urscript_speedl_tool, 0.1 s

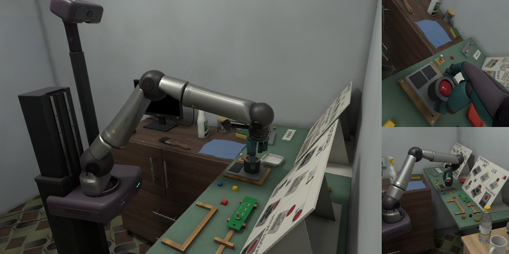R 196 442 824, 0 100 -1, 18 1 98, 68, tips 14 5 125, 24 88 125, 7 88 126, -10 41 60, -22 40 55. Base. Camera 501, -2 34 94, 100 6 0

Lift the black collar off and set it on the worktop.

speedl(in_tool([0.006, -0.002, 0.001, -0.04, -0.04, 1.98]), a=5)
rq_move(78)
set_thumb([0.009, 0.010, 0.000])
set_index([0.000, 0.000, 0.000])
set_middle([0.000, 0.000, 0.000])
set_ring([0.001, 0.018, 0.010])
set_little([0.000, 0.000, 0.000])
set_base([0.000, 0.000, 0.00])
